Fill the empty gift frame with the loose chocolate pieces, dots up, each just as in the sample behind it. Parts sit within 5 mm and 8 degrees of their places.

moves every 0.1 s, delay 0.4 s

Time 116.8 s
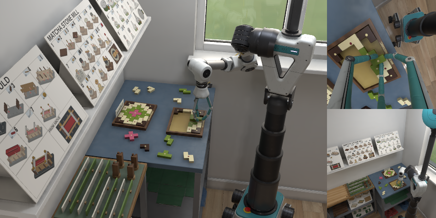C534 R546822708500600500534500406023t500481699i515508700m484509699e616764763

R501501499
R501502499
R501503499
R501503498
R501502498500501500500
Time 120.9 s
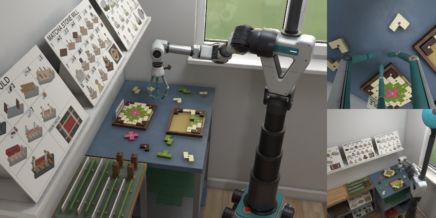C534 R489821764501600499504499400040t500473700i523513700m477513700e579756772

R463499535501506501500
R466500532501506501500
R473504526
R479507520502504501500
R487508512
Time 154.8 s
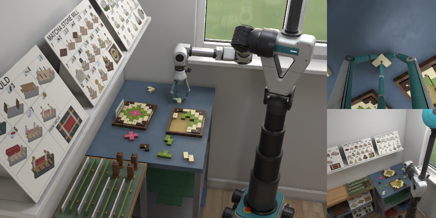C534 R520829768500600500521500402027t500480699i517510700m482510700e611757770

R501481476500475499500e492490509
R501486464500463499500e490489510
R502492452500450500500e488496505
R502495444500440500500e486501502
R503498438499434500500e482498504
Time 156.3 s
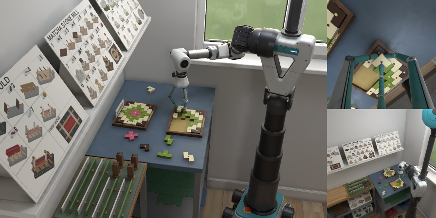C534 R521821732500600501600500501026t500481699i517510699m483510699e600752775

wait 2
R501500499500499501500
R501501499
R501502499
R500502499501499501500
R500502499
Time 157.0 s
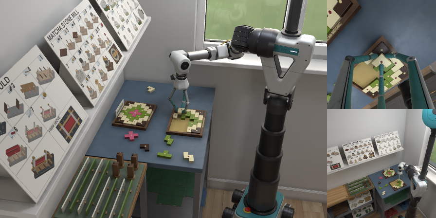C534 R521822730500600500600500510026t500481699i517510699m483510699e599752776

R500502499
R501501499500501500500
R502500499500502500500
R502500499500503500500
hold
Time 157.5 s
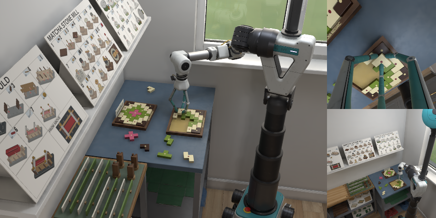C534 R521823730499600500599501511026t500481699i517510699m483510699e599752776

R501499498
hold
hold
hold
Rt500502500i498499500m502499500
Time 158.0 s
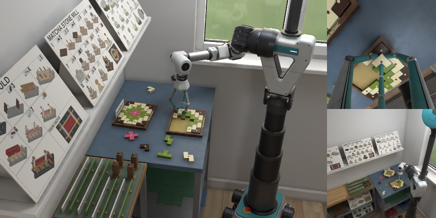C534 R521823730499600500600501509026t500481699i517510699m483510699e600753775

Rt500501500i500500501m500500501
R500499499t500499500i501500500m499500500
Rt500498499i501501499m499501499
Rt500497500i502501499m498501499
R500498499t500497500i503502500m497502500
R501494499t500495500i504502500m496502500
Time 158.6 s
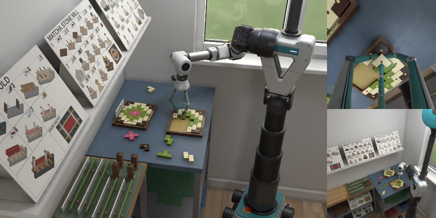C534 R521823730499600500600501508028t500480700i518510700m482510700e600753775

R501491498
R499491493500502500500t500498500i502501500
R496493486500505500500
R491496471500510500500
R486498457500515500500
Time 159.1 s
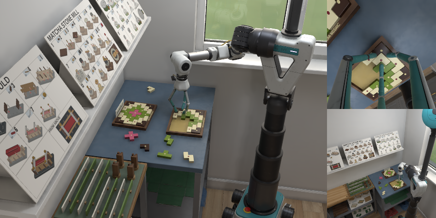C534 R521823730499600500600501508037t500475699i521513699m478513699e600753775

R481499442500521500500
R478499432500525499500e438527473
R476498426500528499500e425514476
R475498423501529499500e415500479
R476498422501529499500e410490478
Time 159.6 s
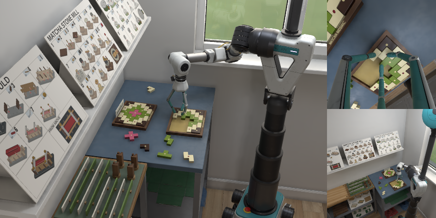C534 R519821724499600500600501500039t500474699i522513699m477513699e595756773

R476499423500529500500e411484474
R478500429500528500500e418481471
R480502437499525500500e434488468
R485505451499520500500e455497470
R490509465499514500500
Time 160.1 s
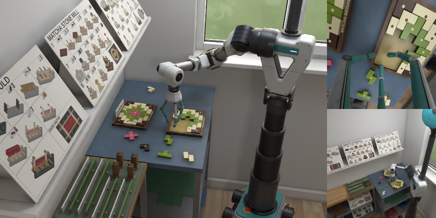C534 R509821694500600501593500463039t500474699i522513699m477513699e568761764

R495509479
R499508490499504500500
hold
R501502499
hold
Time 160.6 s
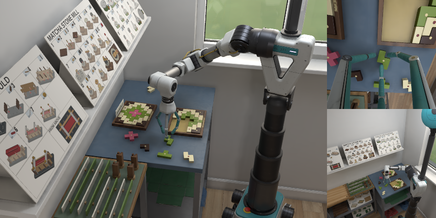C534 R502823674500600501579500439039t500474699i522513699m477513699e543758753

hold
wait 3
R502499501
hold
hold
hold
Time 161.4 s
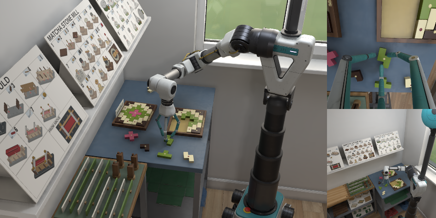C534 R501825672500600500577500437039t500474699i522513699m477513699e542759751

hold
R501503500
R502508500
R502511500
R502511499
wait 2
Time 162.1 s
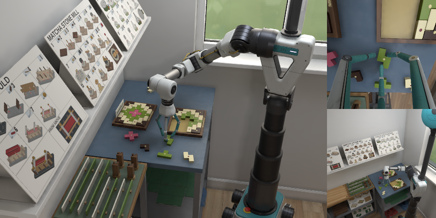C534 R501825672500600500578500437039t500474699i522513699m477513699e543759752

hold
hold
R501499500
hold
Rt500502500i498499500m502499500
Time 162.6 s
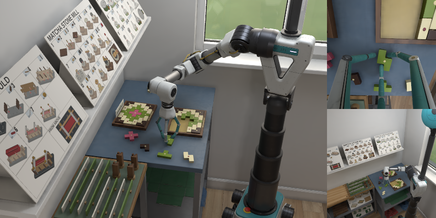C534 R502829672500600500577500437039t500474699i522513699m477513699e543760751

Rt500505500i496498500m504498500
R501499500
Rt500505500i496498500m504498500
Rt500504500i496498500m504498500
Rt500502499i497498499m503498499
Rt500502499i497498499m504498499
hold
R501497500m503499499
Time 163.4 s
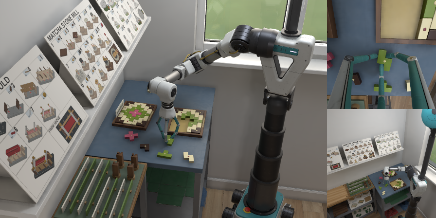C534 R501829672500600500578500437029t500480699i518511699m481511699e543760751

R501488500
R502478501
R506474507500499500500
R512475517500497500500
R524481534500494500500
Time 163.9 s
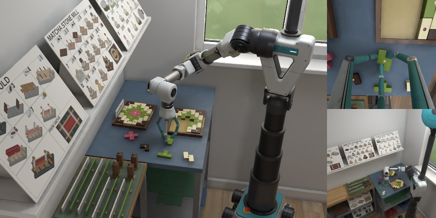C534 R501829672500600500578500437027t500480699i518510699m482510699e543760751

R536487551500490500500
R545493564501488500500
R547496568501487500500
R540500558501490500500
R530503543501492500500
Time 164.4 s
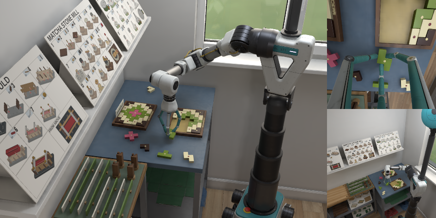C534 R505821678500600500580500440027t500481699i518510699m482510699e545757756

R517504525e533494515
R508504512e520503504
Re511507499
hold
hold
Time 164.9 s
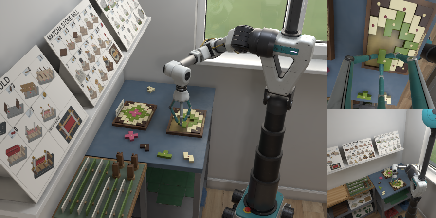C534 R520821699500600500587500451027t500481699i518510699m482510699e567749773

Ri497499499
hold
Rt500501500
hold
hold
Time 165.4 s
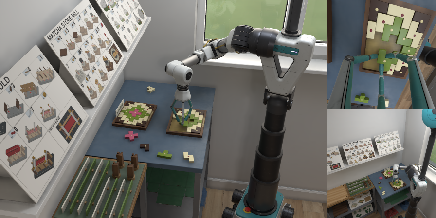C534 R521822702500600500588500452027t500481699i518510699m482510699e573750774

hold
hold
R501499497
hold
hold
Ri497498499
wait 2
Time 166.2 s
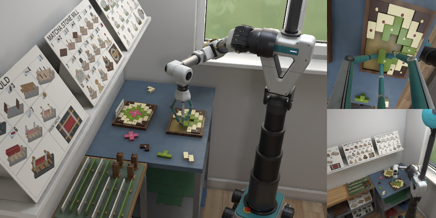C534 R521822701500600500588500452027t500480699i518510699m482510699e573750774

R500499500500501500500i497499499
R500500500500503500500m503498499
R500501500
R500502499
R500505499m503499499
R501507499
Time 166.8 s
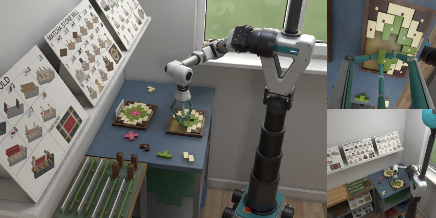C534 R521822701500600500588500452027t500480699i518510699m482510699e572751774

R501508499
R501508499
R501507499
R502505499
hold
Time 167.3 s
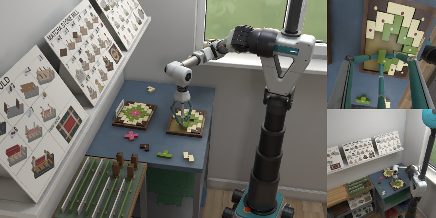C534 R521824701500600500587500450027t500480699i517510699m482510699e573751774

hold
hold
hold
Ri499499500m501500500
R501499499t500501500i500500501m500500501
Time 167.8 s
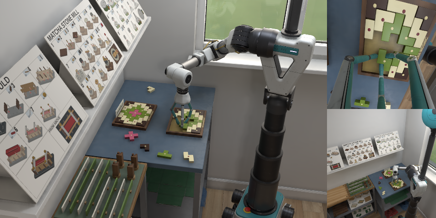C534 R521826701500600500587500450027t500480699i517510699m482510699e574752773

Rt500499500i501501500m499500500
Rt500498500i501501500m499501500
Rt500497500i502501499m498501499
R501498499t500496500i503501500m497502500
R501491499t500496500i503502500
R500483500500499500500
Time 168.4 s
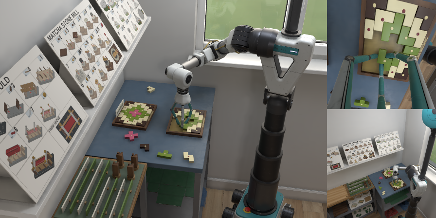C534 R522827701500600500587500450029t500480699i518511700m481510700e574752773

R498482505500495500500m499501500
R495485513500489500500
R488491528500477500500i501500500e511490509
R481494543500466500500e521493509
R475497558500454500500t500499500e525490511
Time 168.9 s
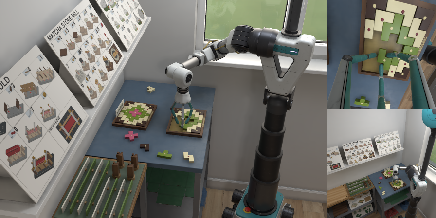C534 R522825701500600500587500450037t500475699i522513699m478512699e574752774

R470498568500446500500e526493509
R467499575500441500500e524500504
R465499578500437500500e521510497
R465499580500436500500e513512494
R465499580500435500500e504509495
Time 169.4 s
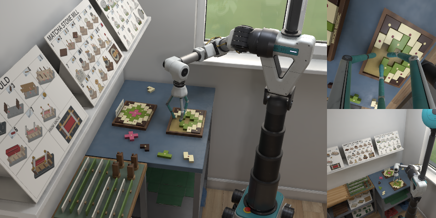C534 R517821712500600500598500478039t500474699i523513699m478513699e578748777

R465499580500434500500e494504497
R465499580500434500500e487501498
R465499580501434500500e480496500
R465499580501434500500e475494500
R465498580501434500500e470494498
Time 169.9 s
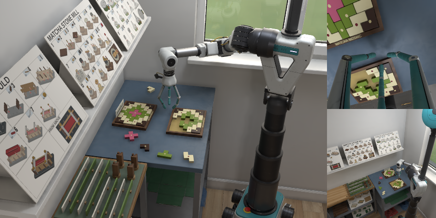C534 R505821738501600500588499547039t500473699i523513699m478513699e586749777

R466498579501435500500e466489499
R467499574501439501500e464489498
R471501567502444501500e464489497
R477505553502456501500e468491496
R484508537502468501500e474493495
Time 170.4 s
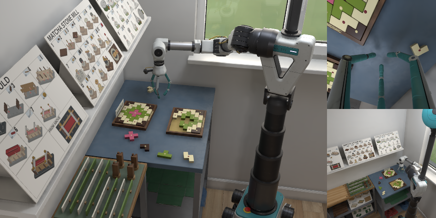C534 R491821773502600501514499599039t500473699i523513699m478513699e580748777

R491508521502480501500e481496496
R496507510
R499504503
hold
hold
